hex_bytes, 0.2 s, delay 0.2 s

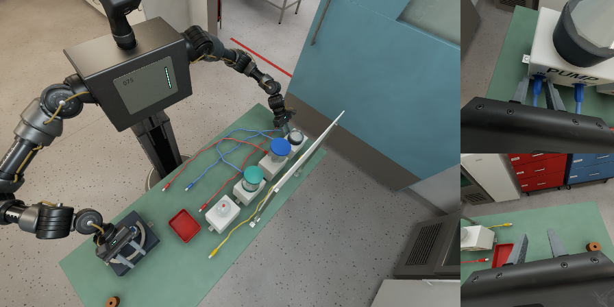R -279 838 55, 59 67 -45, -60 0 -80, 40. L 399 1027 748, 46 77 -45, -70 0 -71, 32. Base. Camera 1077, 5 87 50, 100 -6 0

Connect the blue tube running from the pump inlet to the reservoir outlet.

800800800800800800A2385486A6D57D9801822ABE800800800
